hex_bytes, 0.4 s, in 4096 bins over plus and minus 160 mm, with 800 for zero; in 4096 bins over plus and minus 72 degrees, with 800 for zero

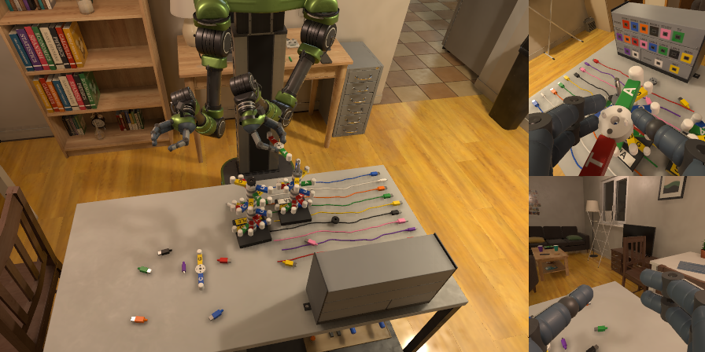R -309 740 862, -41 3 -91, -90 -13 41, 44, tips 0 -31 145, 12 30 146, -12 30 147. L 62 768 901, 74 50 -45, -62 22 -76, 26, tips 0 22 146, 12 -19 146, -12 -23 147. Base. Camera 1837, 2 72 70, 100 -2 0

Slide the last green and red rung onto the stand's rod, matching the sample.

7FD8027F8800800800A698008008008008008008008008008147FB81F8087F77F4CF48008117FF8007F37FE8007EC800800800800
